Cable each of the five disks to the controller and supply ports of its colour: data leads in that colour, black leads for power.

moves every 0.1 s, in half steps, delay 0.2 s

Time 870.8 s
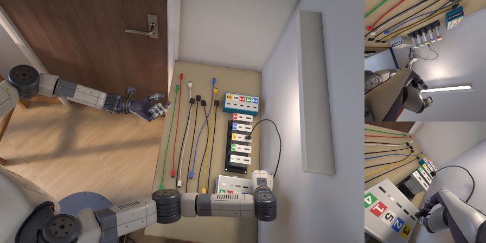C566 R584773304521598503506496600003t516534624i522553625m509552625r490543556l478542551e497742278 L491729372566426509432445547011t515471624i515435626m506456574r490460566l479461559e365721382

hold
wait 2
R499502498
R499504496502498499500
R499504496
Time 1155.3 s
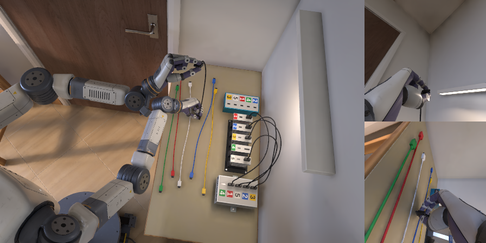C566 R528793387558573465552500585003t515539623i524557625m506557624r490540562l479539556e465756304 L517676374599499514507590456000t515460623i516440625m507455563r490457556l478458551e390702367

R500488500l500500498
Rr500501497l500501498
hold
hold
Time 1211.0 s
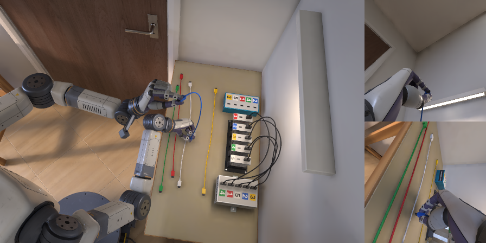C566 R520792359551573454560508579003t515536625i524553626m508555626r490540559l479539554e466769283 L504681348597482486514596475000t517463625i516445626m507455562r490457556l478458551e383717372

hold
Rr499501499l500501499
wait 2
R502480499r500501499l500501499 L494500500504502500500
R504458500499498503500 L486502503510502503500t499478491
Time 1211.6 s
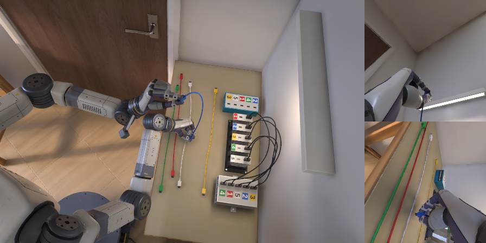C566 R520791359551573454560508579003t515536625i524553626m508555626r490542557l478541552e466769283 L504681348597482486514596475000t517463625i516445626m507455562r490457556l478458551e383717372

R511432502496496506500 L479504508514502503500
R518416502492494512500 L475506512519502504500
R533402502486490518500 L475508518523502504500
R545400504482486526500 L476510522524502508500
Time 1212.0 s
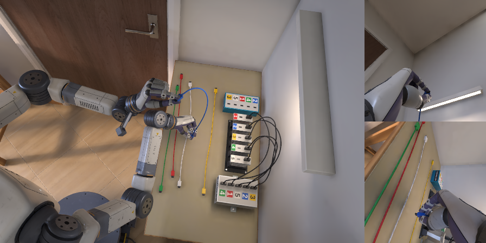C566 R522780359549573453558513580003t515536625i524553626m508555626r490542556l478542551e470766286 L500682349597485483512598483000t514463625i516445626m507455562r490457556l478458551e379715376

R555404504480482531500 L479514528524500508500
R560412505479480534500 L482516531524498508500t504478491e468464523
R566414509483476528500 L488518535526496507500
R568420514493472520500 L494520539524494506500
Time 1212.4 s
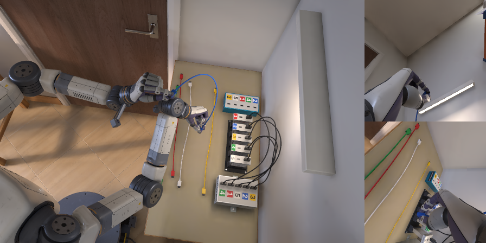C566 R532761360540576448544534583003t515536625i524553626m508555626r490542556l478542551e479751296 L496685355598493481508600500000t513463624i516445626m507455562r490457556l478458551e372710381

R557444519513472499500 L498522539522494507500
R538474522530476482500 L501524542520492507500
R522498519540480470500 L506524543520492507500
R520510518543484466500 L508526544519492505500
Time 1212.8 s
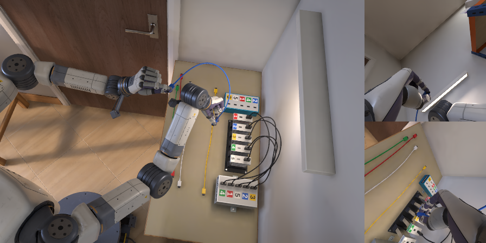C566 R543749364546579460527531591003t515536625i524553626m508555626r490542556l478542551e486742298 L495690363599500485503599516000t514463624i516445626m507455562r490457556l478458551e369705383

R534520515543486466500 L510524543517490506500
R556528511540488470500 L513524544517488506500e507488497
R582530500528492478500 L515526544516488507500e513488495
R600532493515496490500 L516526541515490505500
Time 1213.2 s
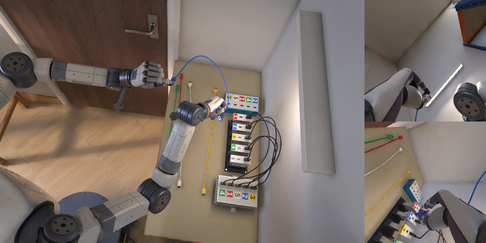C566 R551752368567573488520498598003t515536625i524553626m508555626r490542556l478542551e484754286 L497695372600505492497596529000t514463624i516445626m507455562r490457556l478458551e370703383

R595536491 L515524539512490504500
R576544492 L513522534510492503500t505478491
R545542495 L509514524505494502500
R523536498 L507510517505496502500
